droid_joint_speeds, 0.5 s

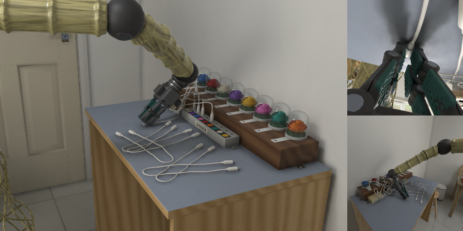R joints 90 8 55 67 -46 -94 36, 696 22 30, -70 -13 -71, 19 -98 0, 11. Torso joints 713. Base. Camera 460 -1414 591, 22 91 -35, 97 -23 1

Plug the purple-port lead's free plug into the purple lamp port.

[0.10, 0.05, 0.00, 0.14, -0.02, 0.10, 0.05, 1.00, 0.000, 0.000, 0.000, 0.000]
